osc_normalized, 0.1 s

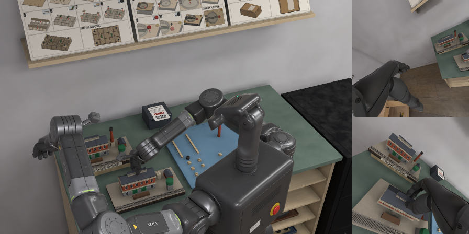R 506 3 120, 0 2 -100, 92 -40 0, 7, tips 15 36 125, 24 57 126, 6 58 125, -10 42 56, -21 39 54. L 382 396 501, 0 0 -100, -100 0 0, 96, tips 15 12 123, 21 -106 124, 4 -106 125, -13 -107 122, -28 -104 102. Base. Camera -587 888 1454, 56 -57 -60, -71 -71 1

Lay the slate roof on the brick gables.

[0.000, 0.000, 0.000, 0.000, 0.000, 0.000, 1.00, 0.000, -0.075, 0.025, 0.006, 0.031, 0.012, 0.000, 0.025, 0.013, 0.000, 0.000, 0.000, 0.000, 0.006, 0.006, 0.000, 0.000, 0.000, 0.000, 0.000, 0.000, -1.00, 0.000, 0.000, 0.000, 0.000, 0.000, 0.000, 0.000, 0.000, 0.000, 0.000, 0.000, 0.000, 0.000, 0.000, 0.000, 0.000, 0.000, 0.000]
